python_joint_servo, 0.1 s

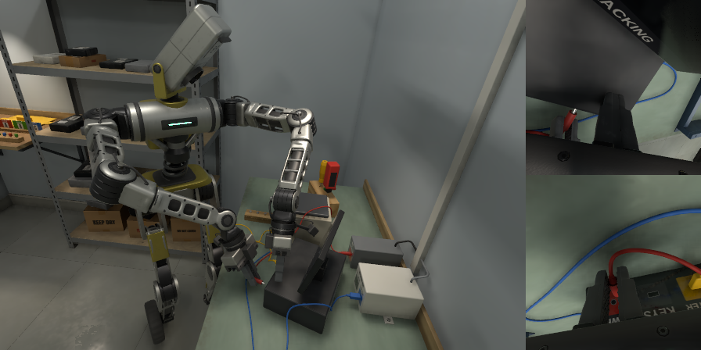R joints 82 5 -116 78 -121 43 -120, 513 71 32, 42 28 -87, -55 84 1, 10. L joints 97 26 -124 80 -87 36 109, 581 108 90, 36 -26 -90, 72 -53 44, 0. Torso joints 418. Base. Camera 1020 -239 697, -75 47 -47, 51 86 5
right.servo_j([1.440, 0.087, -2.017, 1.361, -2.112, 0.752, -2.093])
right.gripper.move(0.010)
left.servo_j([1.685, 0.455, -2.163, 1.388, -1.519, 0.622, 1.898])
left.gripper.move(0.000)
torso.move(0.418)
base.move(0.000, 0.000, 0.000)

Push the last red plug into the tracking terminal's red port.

right.servo_j([1.439, 0.083, -2.016, 1.346, -2.097, 0.747, -2.110])
right.gripper.move(0.000)
left.servo_j([1.653, 0.435, -2.171, 1.366, -1.509, 0.626, 1.888])
torso.move(0.417)
